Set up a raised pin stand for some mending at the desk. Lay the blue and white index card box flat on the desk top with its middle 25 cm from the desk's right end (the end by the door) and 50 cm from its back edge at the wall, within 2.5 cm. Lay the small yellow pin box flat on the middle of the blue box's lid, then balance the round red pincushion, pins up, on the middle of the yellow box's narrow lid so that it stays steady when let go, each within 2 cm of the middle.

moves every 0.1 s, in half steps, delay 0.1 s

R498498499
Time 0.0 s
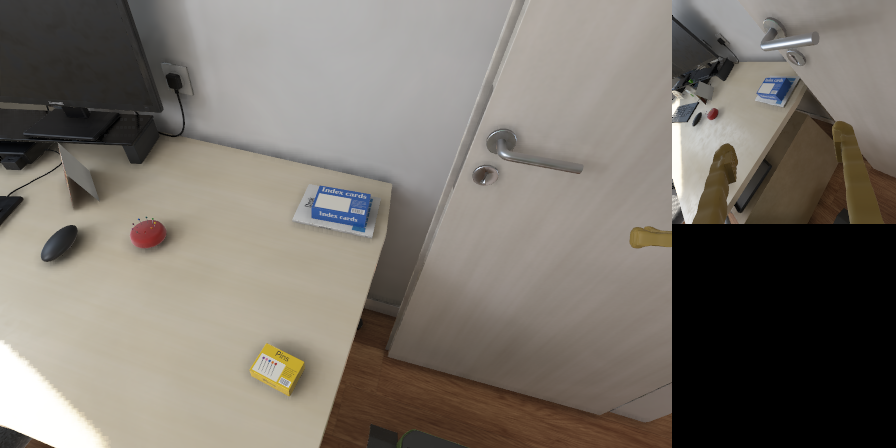C546 R612583330436552557577544547096e555481220

R488500499
R473504502501496498500
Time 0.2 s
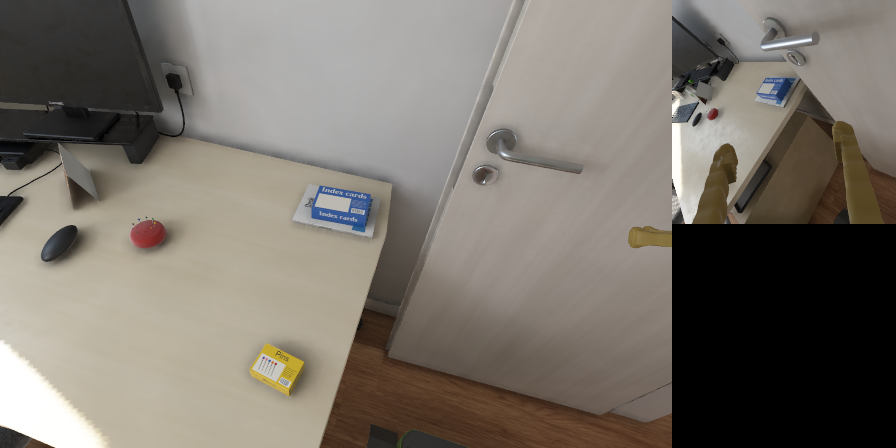C546 R611583330436552557577544547096e555481219

R449508506501494496500
R429514513501492493500
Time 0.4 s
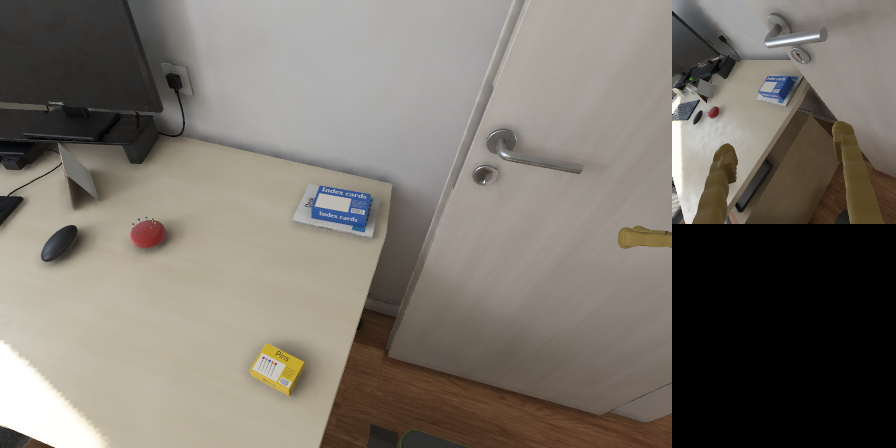C546 R609584331436552556577543548096e555481218

R412516515502488491500
R411518516503486492500
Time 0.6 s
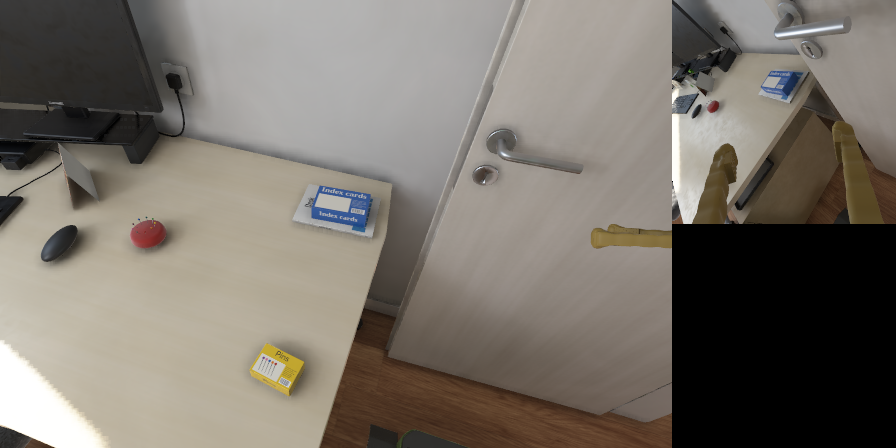C546 R601586333435554554576541550096e554483212

R412518517503488492500
R412516517505488491500
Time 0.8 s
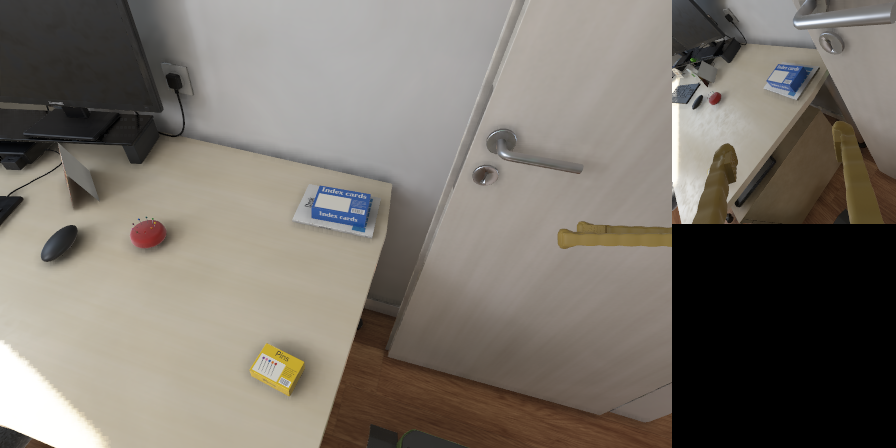C546 R589589335434556550574538555096e555484206

R415514517505486491500
R415516520503484490500
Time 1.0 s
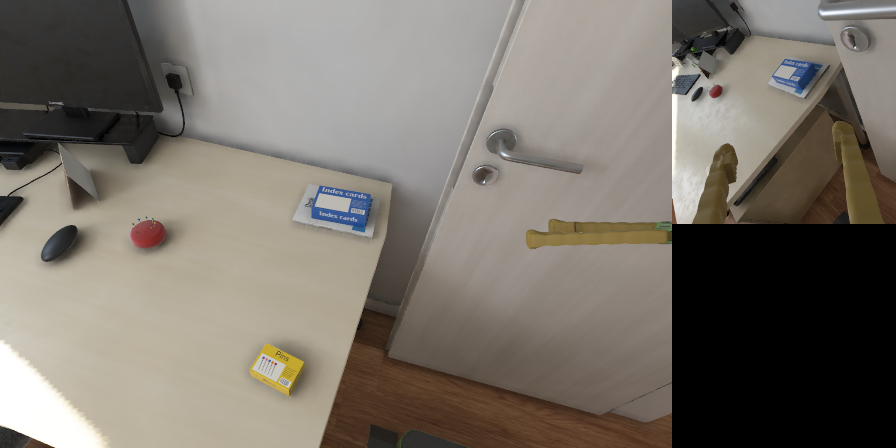C546 R580591337434558548573534559096e559485200

R417518521503484490500
R415518520503484490500
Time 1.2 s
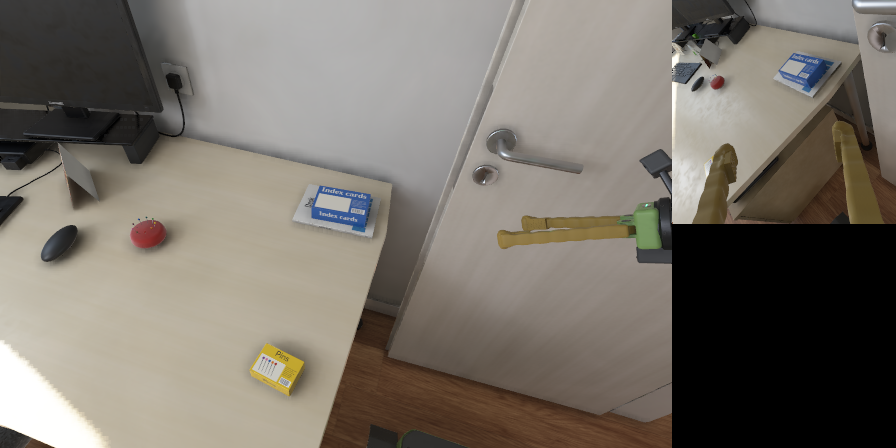C546 R571593340434561544571531564096e565485197

R417518524503484490500
R416518526503484490500
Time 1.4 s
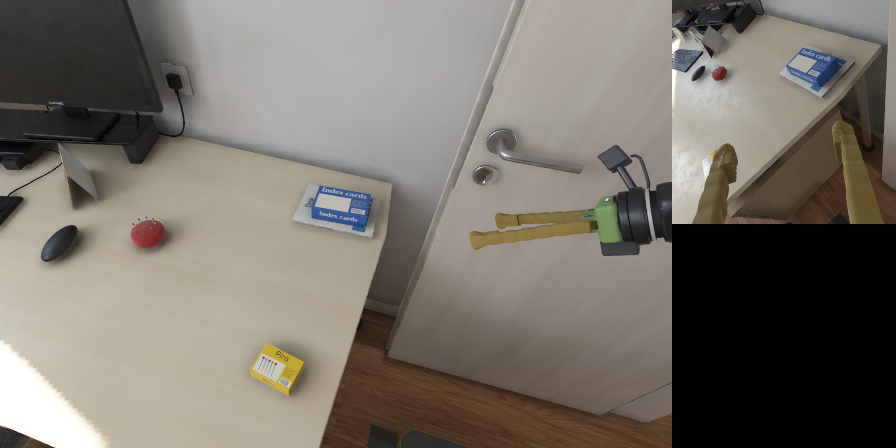C546 R562595342434563541568527568096e572484196

R414520529503482490500
R412520530504480488500
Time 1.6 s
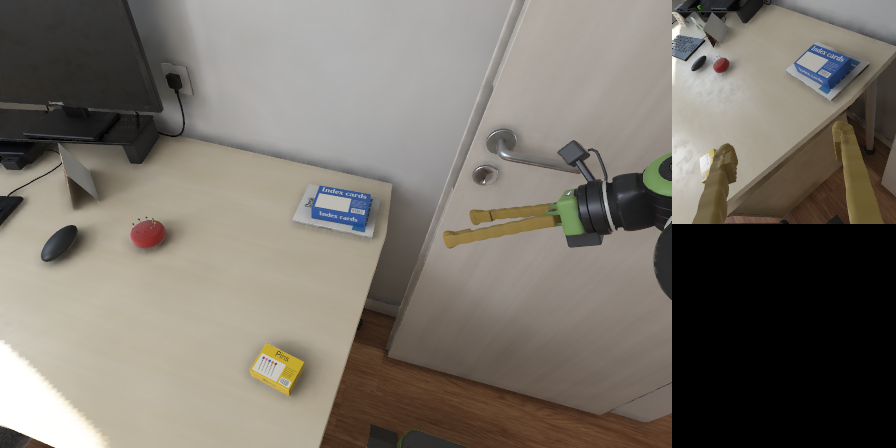C546 R553598345434566537565524572096e579483200

R410524536504480488500
R407524541503478487500
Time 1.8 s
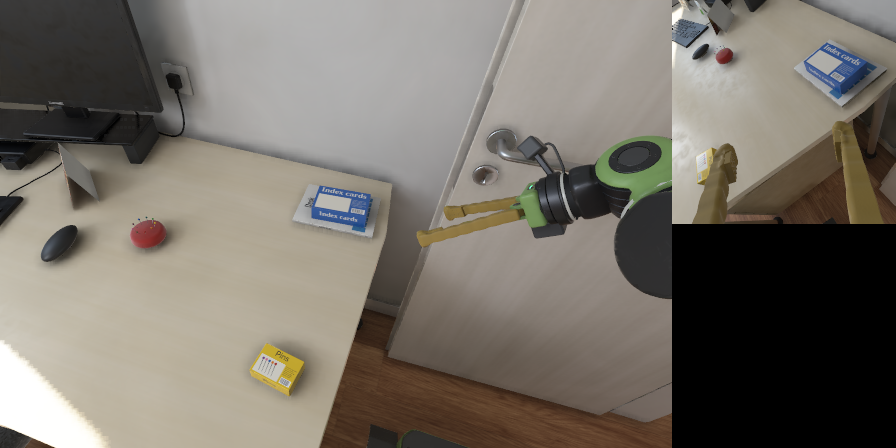C546 R543600349435568533560520577096e584480206

R410526546503478487500
R412528550503478487500
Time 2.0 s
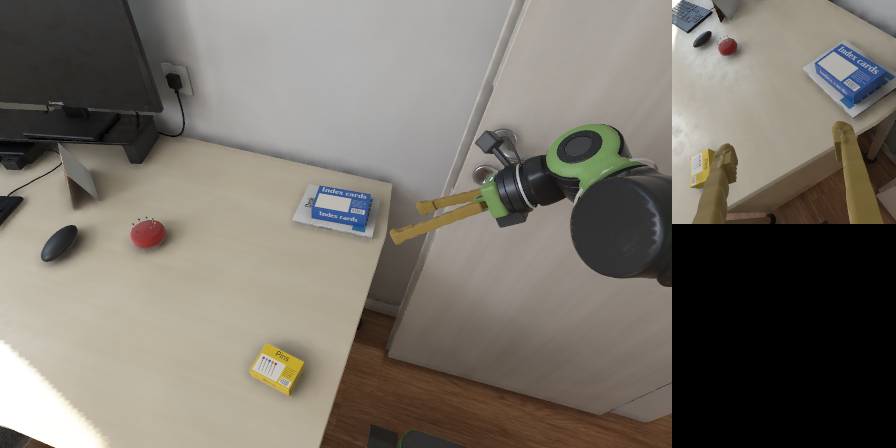C546 R533603353436572529555516582096e588478217

R418530555503480487500
R425530563503480487500
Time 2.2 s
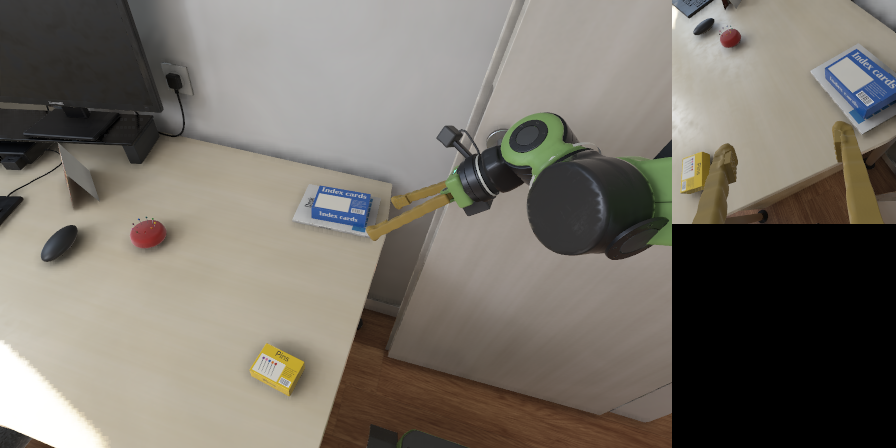C546 R524607359438575525549512586096e588476229

R435532573503480487500
R446534582501480488500
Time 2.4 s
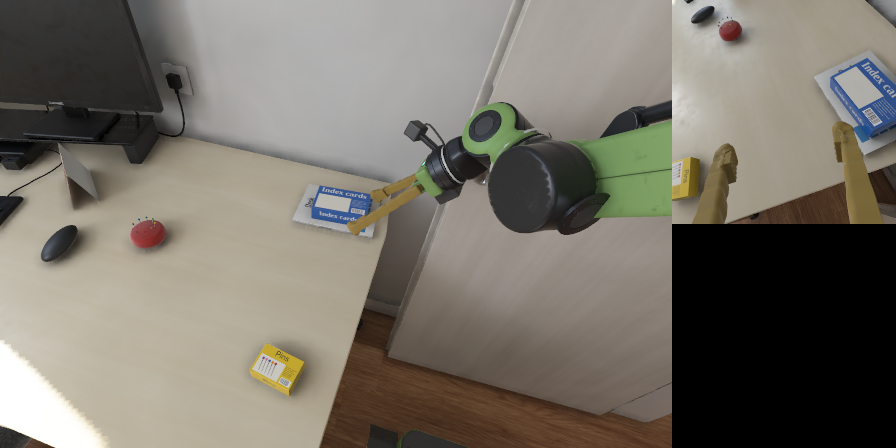C546 R518609364440577522544509589096e585475242

R459534587501482488500
R469534590504482488500
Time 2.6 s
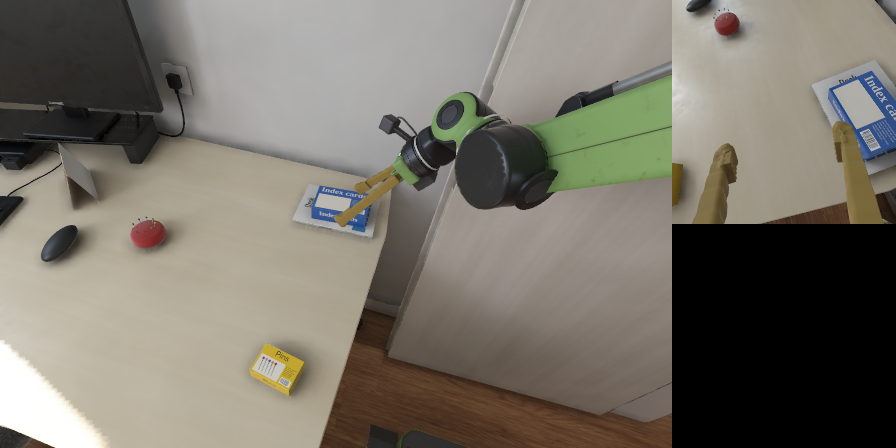C546 R511614375442580517536507593096e581476256

R477536594504482488500
R481538595503484490500
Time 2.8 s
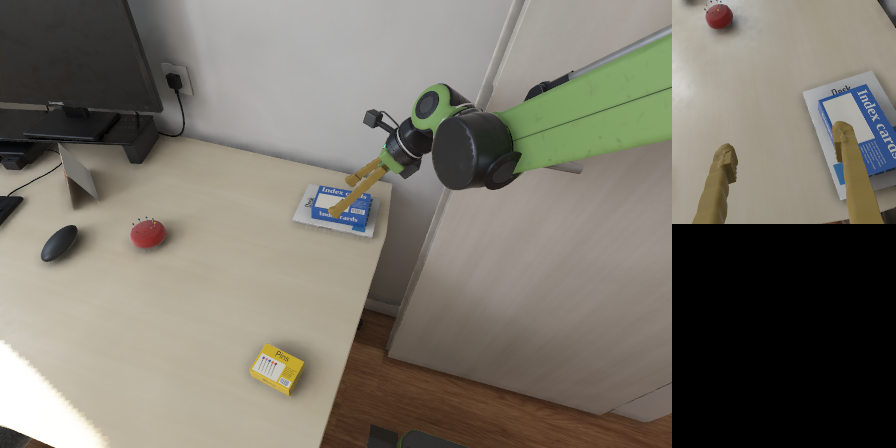C546 R508617382444582515532504595096e577479268

R488540593502488491500
R492542588502490491500
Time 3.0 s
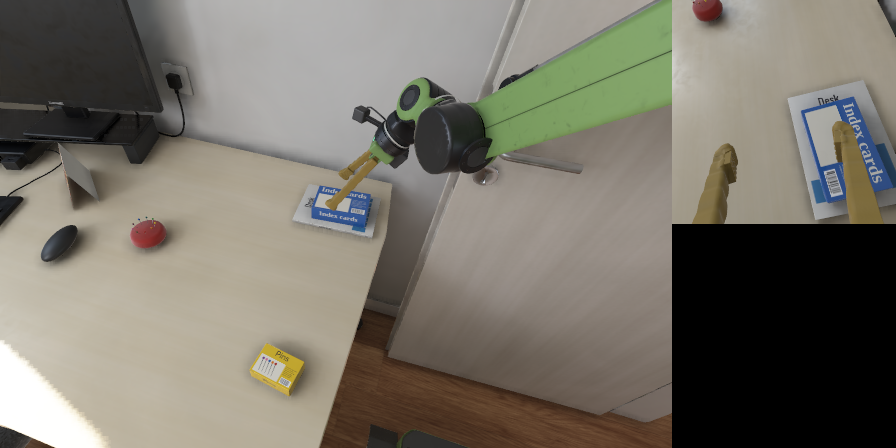C546 R506623396447584512524502597096e573482280

R499540576502492491500
R506534561502494494500
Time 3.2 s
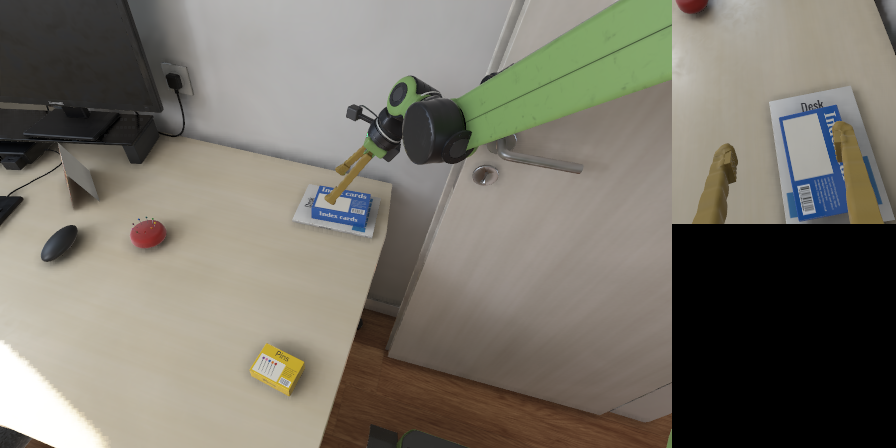C546 R505628405449586510521501598096e570487290

R509524540
R506518528
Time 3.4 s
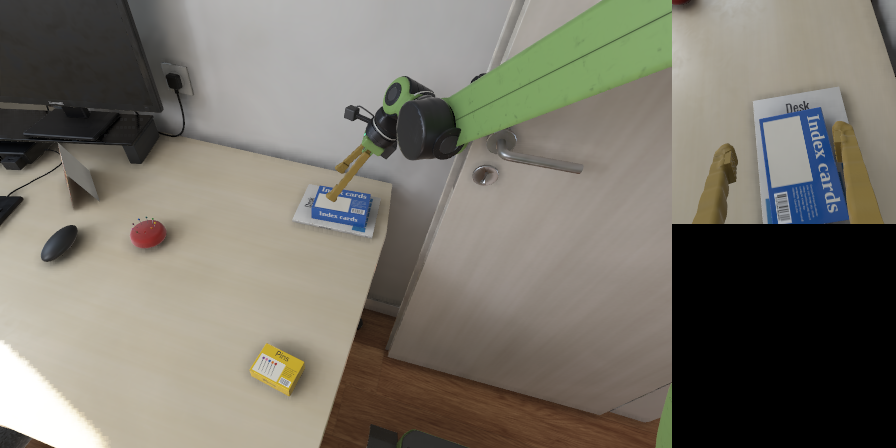C546 R506631410451586509519501598096e569490297

R504508511
hold
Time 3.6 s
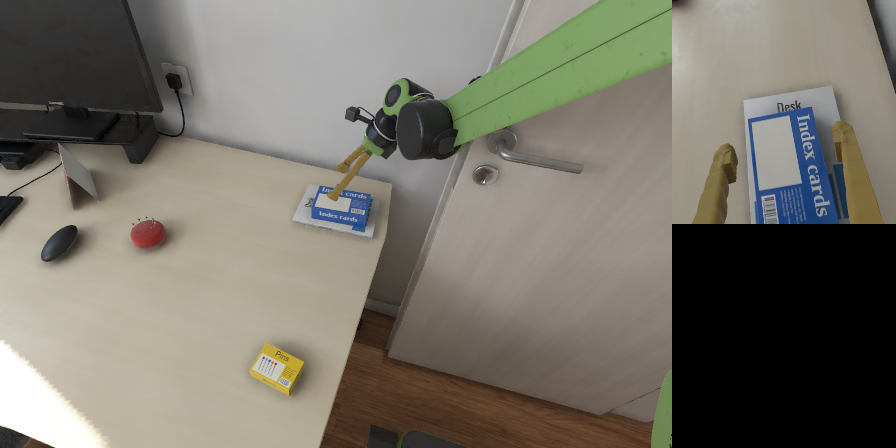C546 R507633414451586509519500598096e569492300

hold
hold
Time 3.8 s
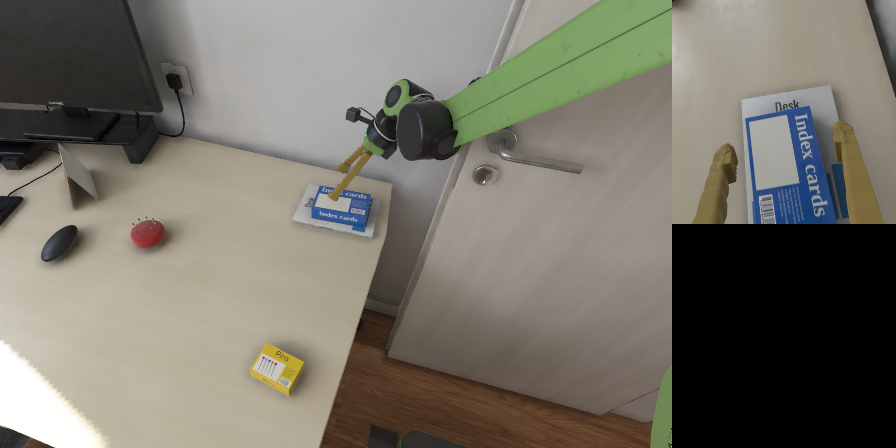C546 R507634414451586509519500598096e569492301

R498498499
hold
R497496498
hold
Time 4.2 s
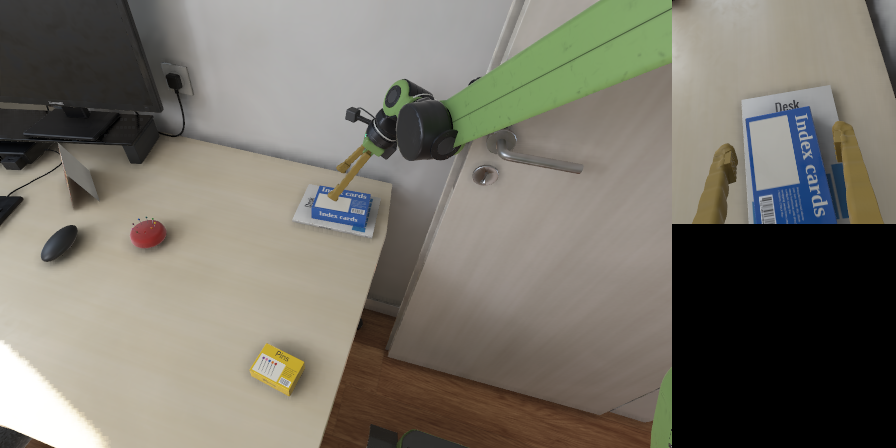C546 R507634414451586510519500598096e569492301

hold
hold
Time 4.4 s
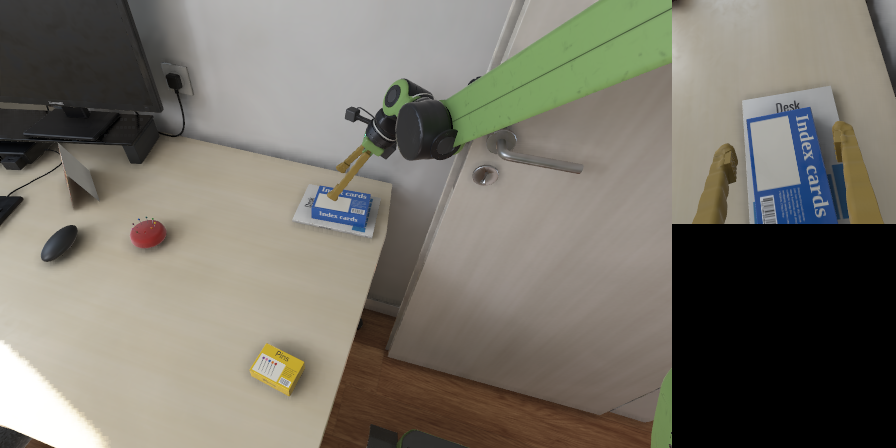C546 R506633414451587510519500598096e568492301

R502510494
R503524490
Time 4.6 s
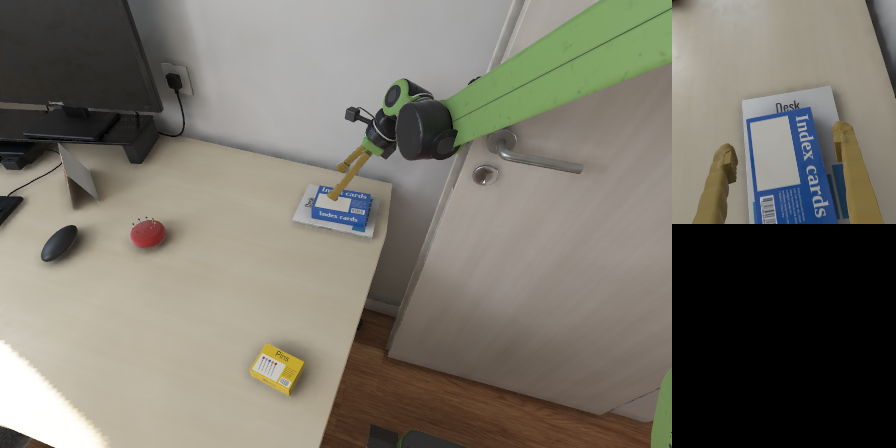C546 R506634414451586510519500598096e568492301

R503536490
R502540491
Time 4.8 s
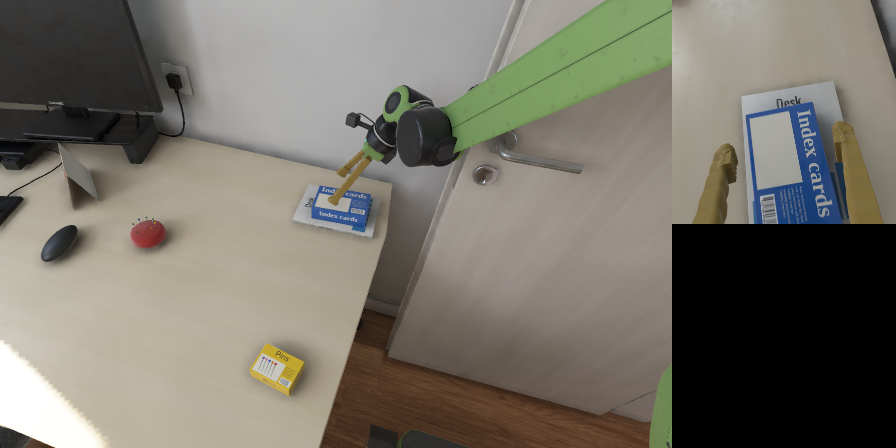C546 R507637413451586510519500598096e568493302

R501538496500502500500
R501532498
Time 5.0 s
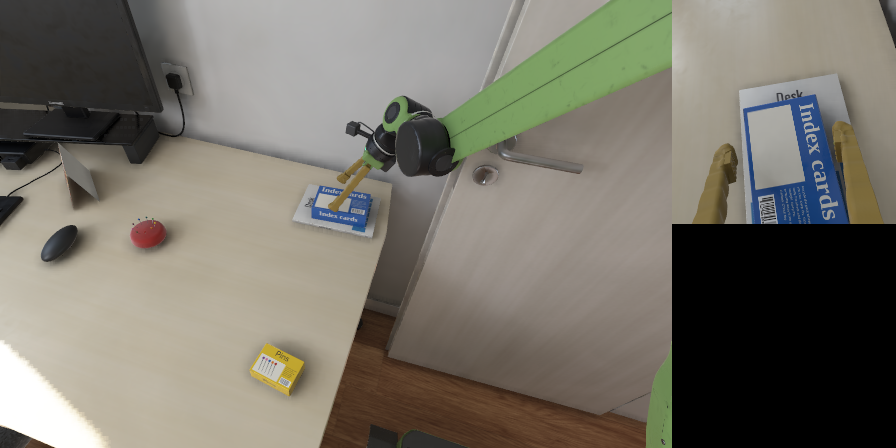C546 R507641412451586510519500598096e568494304

R500524497500500500500
R498516499
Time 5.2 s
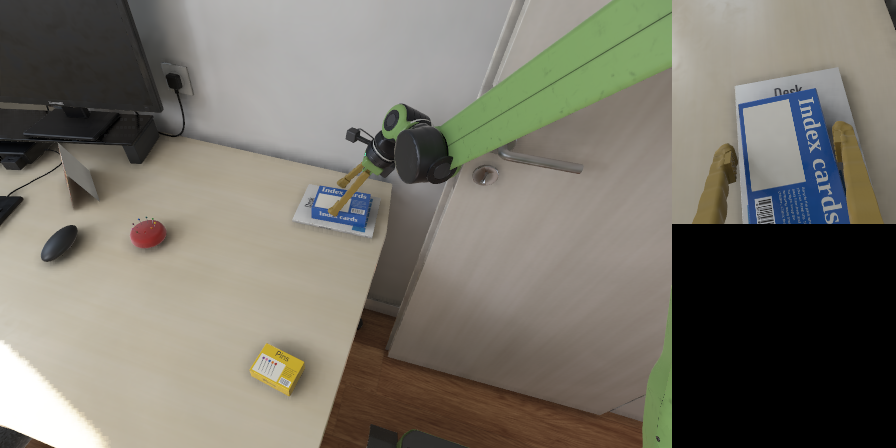C546 R507645412450586510520500598096e567496307

R498506499
hold
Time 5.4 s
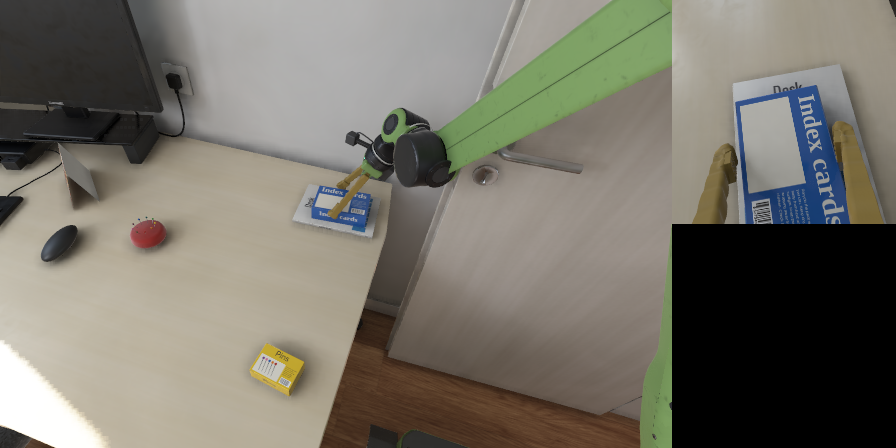C546 R507647412450586510520500598096e567497308

hold
R500498497500500500460
R500498497500500500460
R498498499500500500460
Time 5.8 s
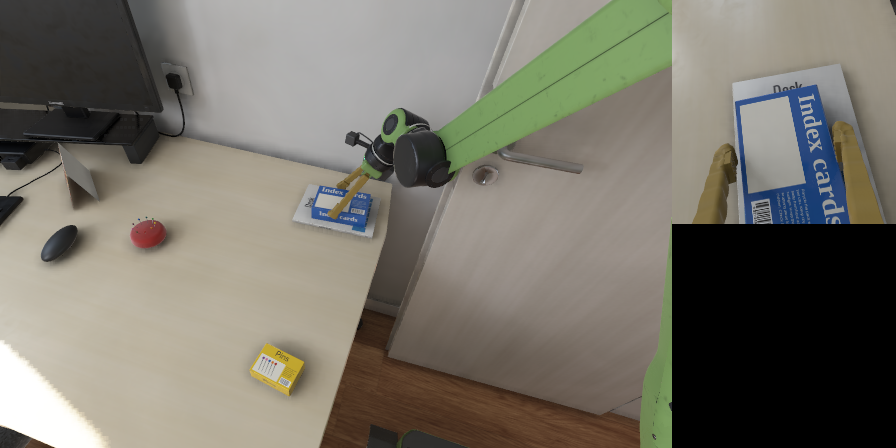C546 R507647412450586510520500598096e567497308

hold
R498498499500500500460
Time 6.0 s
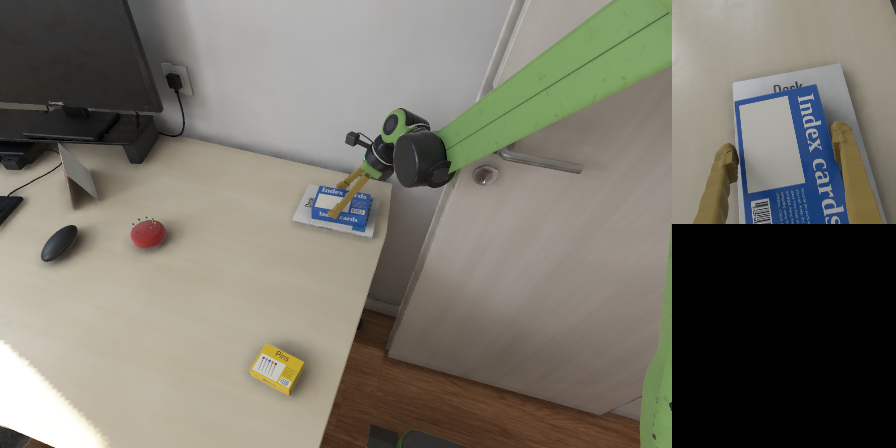C546 R507647412450586510520500598092e567497308

R500498497500500500490
R500496497500500500490
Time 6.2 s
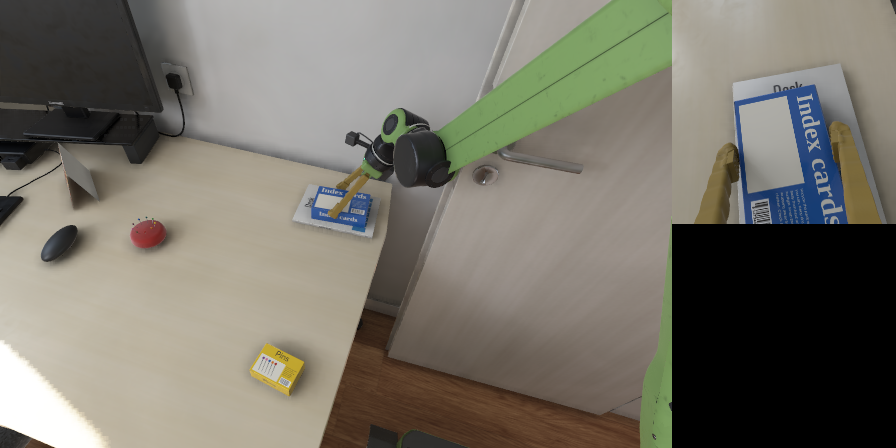C546 R507647412450586510520500598090e567497308

R498482499500500500490
R497466495
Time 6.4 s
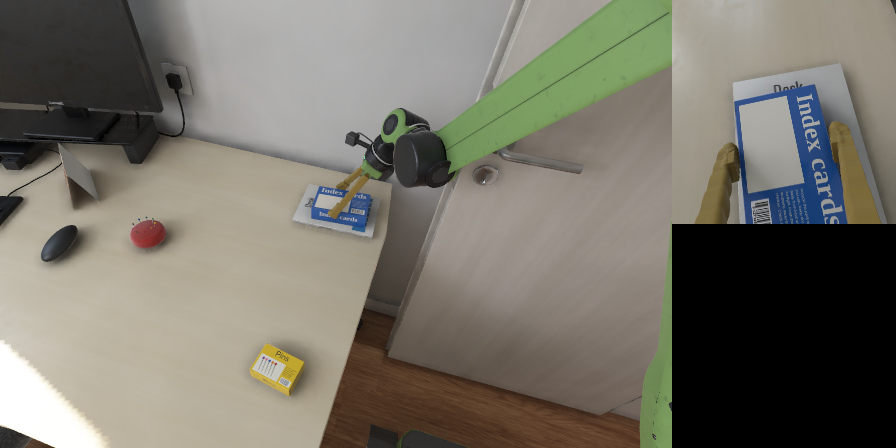C546 R507647412450586510520500598089e567497308

R481460475500496500500
R463462453500490500500
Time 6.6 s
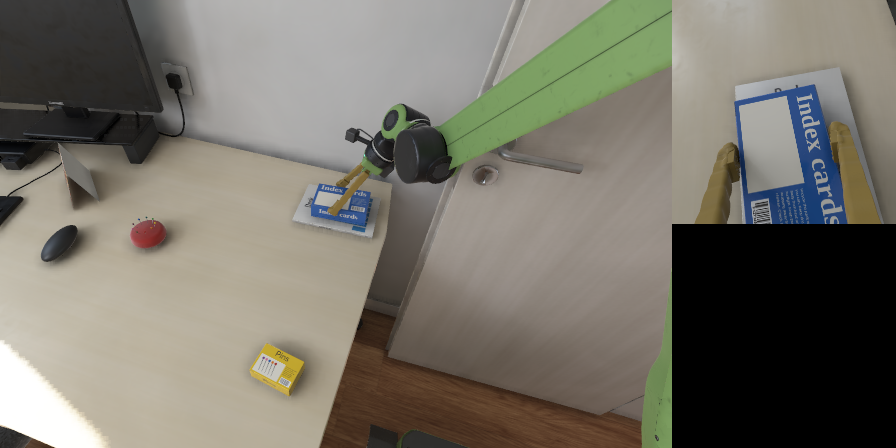C546 R507644412450586510520500598089e567495306

R446474432500484500500
R436486419502482501500
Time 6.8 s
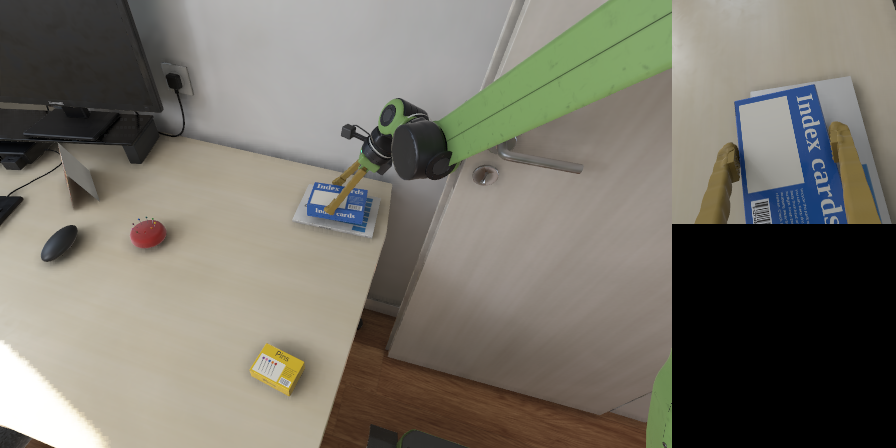C546 R503640407450586508516500599089e566493302

R432492415500480500500
R432494415500476500500
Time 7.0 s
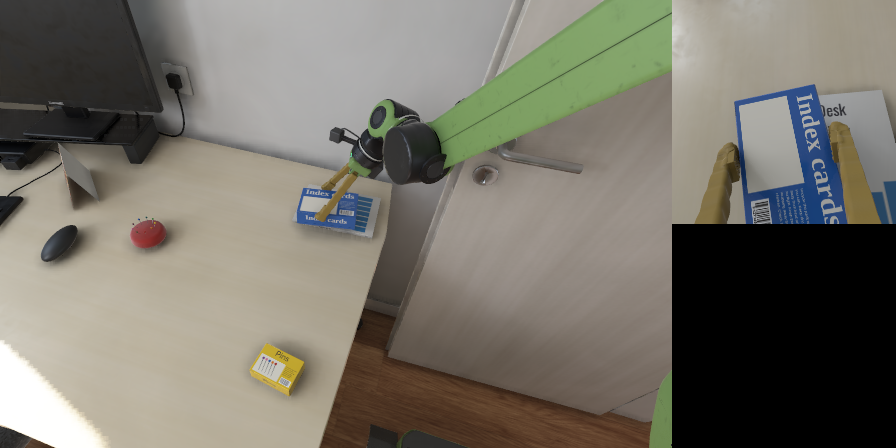C546 R497639398450586505510500600089e565491297

R432498415499474502500
R432500415499476502500
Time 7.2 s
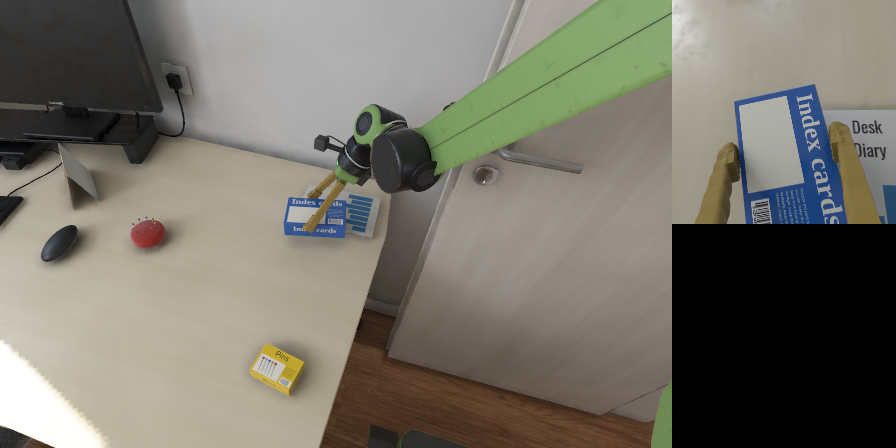C546 R490638389450587501501499600089e562490294

R431500413499474502500
R433502414499474502500
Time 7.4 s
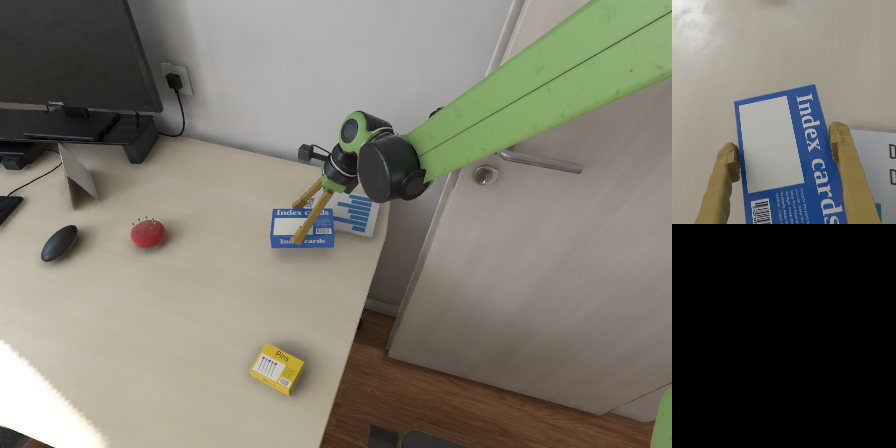C546 R482638380450586497492499600089e560489292

R434504415498476499500
R433508414498476499500
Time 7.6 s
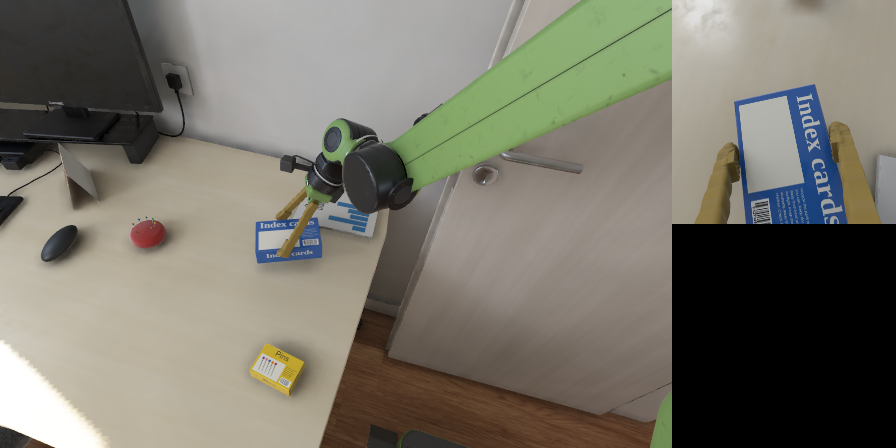C546 R475639371450586492483499598089e557489289

R434510415499478502500
R436514419499480502500
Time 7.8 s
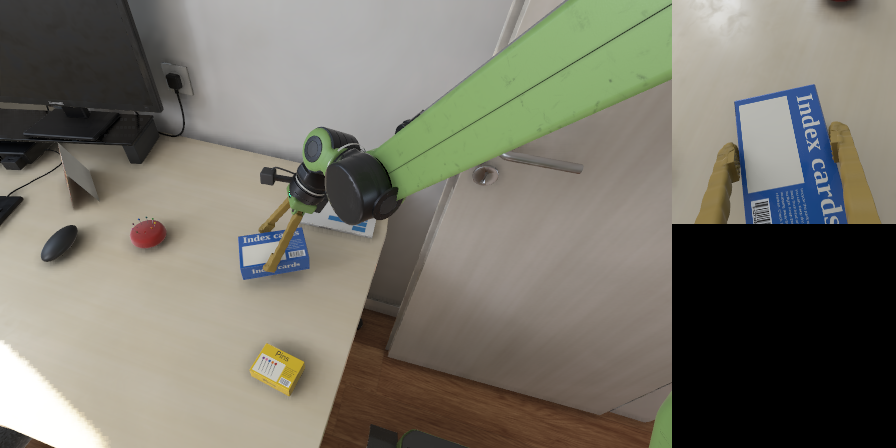C546 R468640361452587487474500597089e554489287

R443518430500484500500
R454522446500488500500
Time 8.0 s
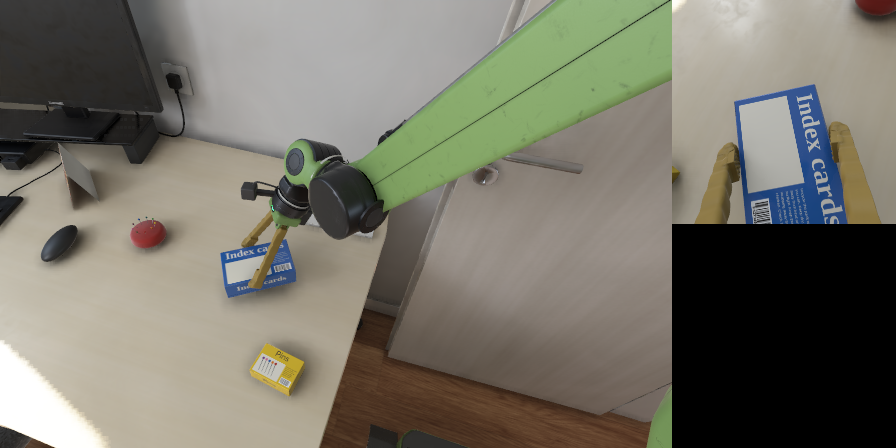C546 R461642352453586484467500594089e550489286

R470522464499492502500
R481516475
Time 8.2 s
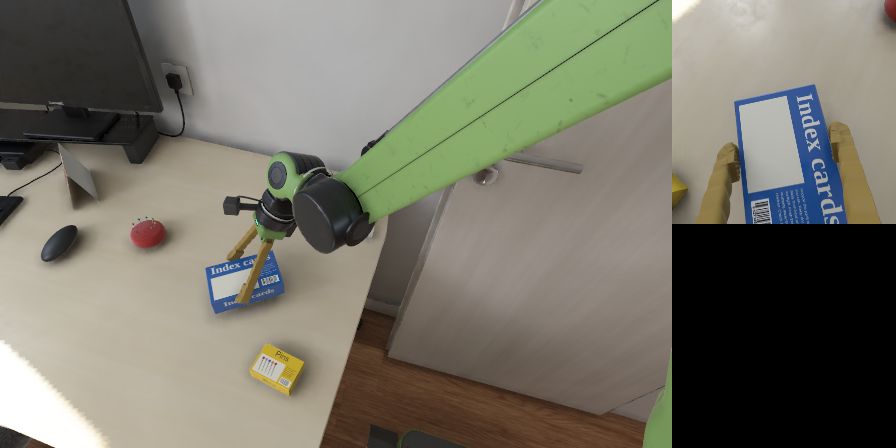C546 R456644346454587482463499593089e547491286

R491508488
hold
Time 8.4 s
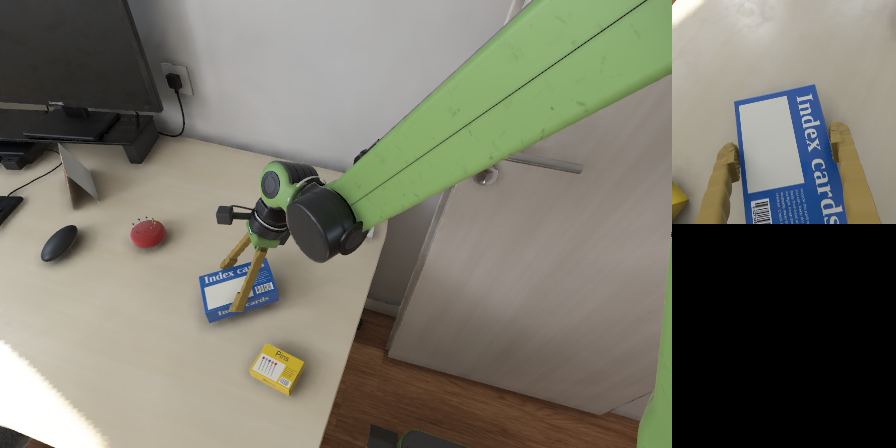C546 R455646344453586481461500592089e545492286

hold
hold
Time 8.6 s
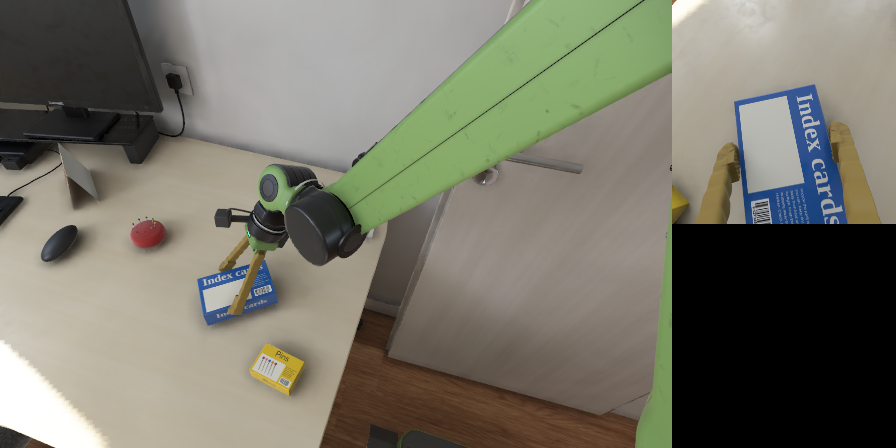C546 R454647343453586481461500592089e544492287

hold
R501502498
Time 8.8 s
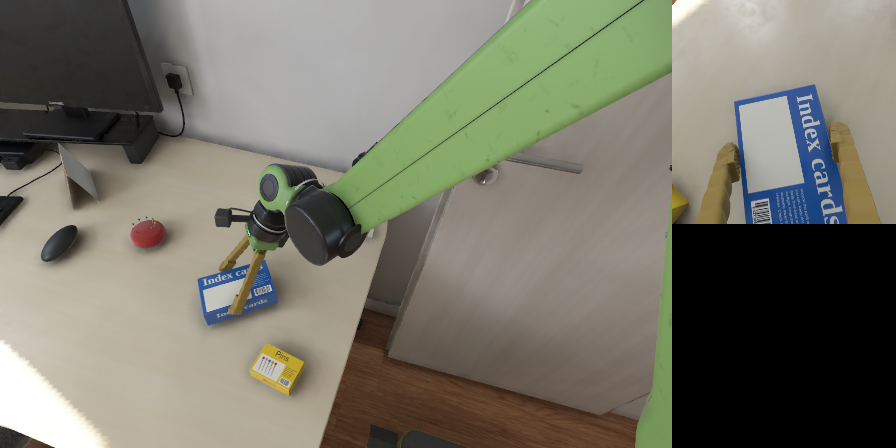C546 R454647343453586480461500592089e544492287

R501506498
R501510498
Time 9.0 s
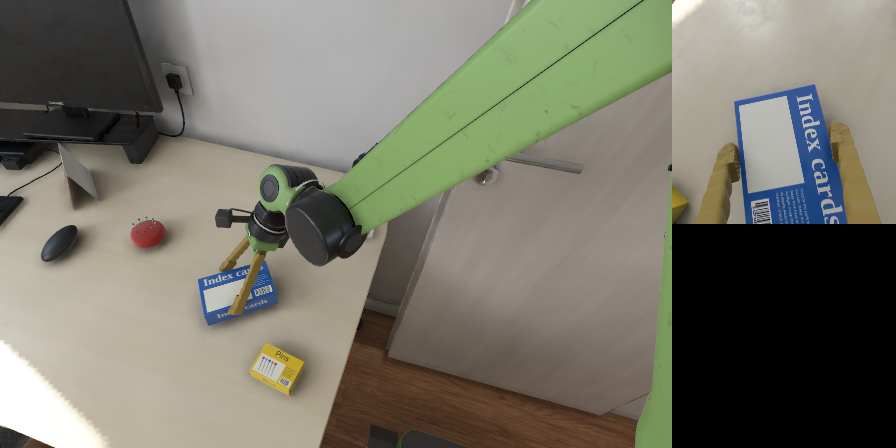C546 R454647343453586481461500592089e544492287

R500510497
R498508499
